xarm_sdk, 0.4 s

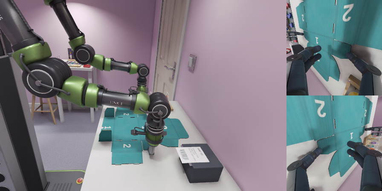R 569 -154 861, 0 66 -75, 0 75 66, 64, tips 0 -41 145, 12 41 147, -12 41 147. L 566 137 861, 1 -66 -75, -1 75 -66, 64, tips 0 41 145, 12 -41 146, -12 -41 146. Base. Camera 455 -700 1304, 12 91 -39, 99 -10 7
right.set_servo_cartesian([568.6, -153.6, 861.3, 138.6, 0.1, -179.8])
right.set_gripper_position(435)
right.move_thumb(0.0, -40.8, 145.0)
right.move_index(11.5, 40.7, 146.5)
right.move_middle(-11.5, 40.7, 146.5)
left.set_servo_cartesian([566.2, 136.7, 861.1, -138.5, 0.1, -179.4])
left.set_gripper_position(435)
left.move_thumb(0.0, 40.7, 144.8)
left.move_index(11.5, -40.9, 146.3)
left.move_middle(-11.5, -40.9, 146.3)
base.move(0.0, 0.0, 0.0)

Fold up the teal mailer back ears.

right.set_servo_cartesian([568.7, -142.6, 875.5, 138.2, -0.1, -179.7])
right.set_gripper_position(384)
right.move_thumb(0.0, -43.8, 146.0)
right.move_index(11.5, 41.1, 146.5)
right.move_middle(-11.5, 41.1, 146.5)
left.set_servo_cartesian([567.2, 125.7, 875.2, -138.0, -0.1, -179.5])
left.set_gripper_position(455)
left.move_thumb(0.0, 43.7, 145.8)
left.move_index(11.5, -40.8, 146.1)
left.move_middle(-11.5, -40.8, 146.1)
base.move(-0.1, 0.1, 0.0)
